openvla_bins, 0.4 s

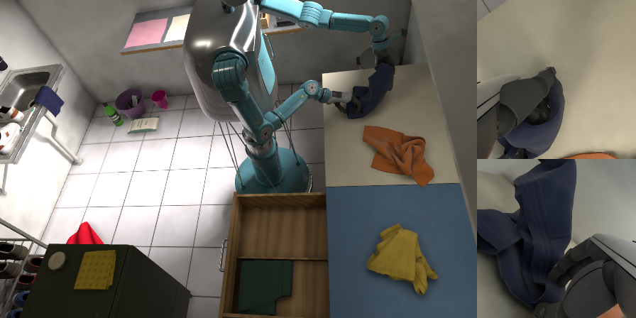R 488 -215 1607, 55 53 64, 81 -17 -56, 33, tips 15 24 124, 21 71 125, 4 73 125. L 620 -324 1518, 20 97 -15, -15 -12 -98, 0, tips 54 -100 78, 23 -47 56, 5 -46 54. Base. Camera 2121, -24 -56 -79

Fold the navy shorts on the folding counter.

127 129 129 129 124 130 63 128 133 128 128 123 128 128 124 128 128 128 128 128 128 128 0 128 128 128 128 128 128 128 128 128 128 128 128
